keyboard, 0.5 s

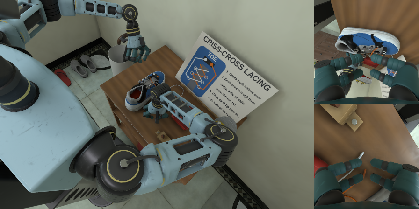R 59 808 318, -4 100 -7, -100 -3 2, 15, tips 19 -16 110, 19 15 109, -19 15 109, -19 -15 109. L -25 656 535, 23 83 -51, 60 29 74, 14, tips 19 15 109, 19 -15 109, -19 -15 109, -19 15 109. Base. Camera 820, 8 90 43, 100 -9 0

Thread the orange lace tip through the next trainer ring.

R> d8 r12 w3 k7 q53 j11 x1
